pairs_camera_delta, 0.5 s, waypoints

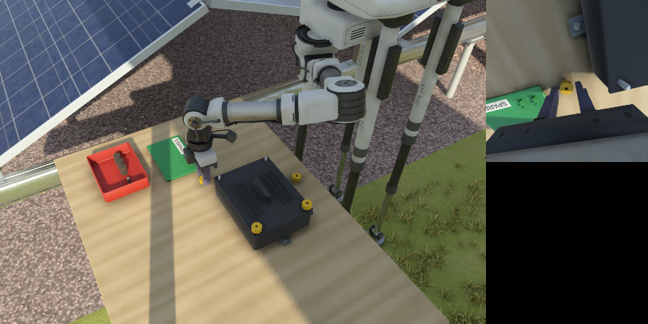R -112 40 1222, 0 71 70, 44 63 -64, 32. Base. Camera 914, 0 -71 -70

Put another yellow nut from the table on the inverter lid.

position x=+0 y=+7 z=+7 grip=-17 | base forward=+0 left=+0 turn_left=+0.0
